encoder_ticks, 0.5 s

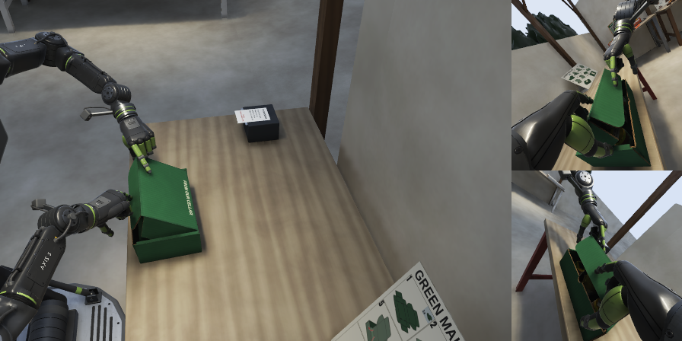R joints 38 57 -72 135 19 -40 41, 355 -61 120, 23 26 -94, 61 71 35, 56, tips 15 0 124, 28 103 125, 6 40 64, -10 38 59, -21 38 55. L joints 53 63 -75 114 105 -26 -45, 416 112 137, 15 -37 -92, -32 86 -40, 59, tips 16 -1 125, 14 -110 122, 5 -40 63, -9 -38 59, -21 -38 55. Torso joints 447. Base. Camera 529 -906 989, 16 73 -67, 98 -20 1
2484,2693,1225,3588,2260,1590,2511,56,15,0,124,28,103,125,6,40,64,-10,38,59,-21,38,55,2651,2762,1195,3349,3247,1755,1538,59,16,-1,125,14,-110,122,5,-40,63,-9,-38,59,-21,-38,55,447,0,0,2048

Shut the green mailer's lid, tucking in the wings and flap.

2204,2655,1375,3492,1906,1801,2659,56,15,-1,125,27,102,125,6,39,64,-10,38,58,-20,38,56,2735,2757,1114,3376,3113,1725,1704,59,16,-1,125,11,-112,120,6,-40,64,-10,-38,59,-20,-38,55,446,0,0,2048
